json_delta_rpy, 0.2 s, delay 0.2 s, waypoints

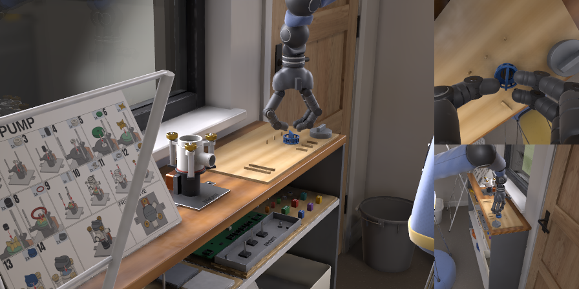R 631 -240 906, 0 -1 -100, -67 -74 1, 18, tips 0 -21 159, 15 19 160, -15 19 160. Camera -175 1274 1427, 54 -78 -32, -82 -57 0

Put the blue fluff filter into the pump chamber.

{"arm": {"position": {"x": -0.4, "y": 0.2, "z": -10.4}, "rotation": {"roll": 0.0, "pitch": -0.1, "yaw": 0.0}, "thumb": {"thumb_x": 0.0, "thumb_y": 0.4, "thumb_z": -0.1}, "index": {"index_x": 0.0, "index_y": 0.4, "index_z": 0.2}, "middle": {"middle_x": 0.0, "middle_y": 0.4, "middle_z": 0.2}}}
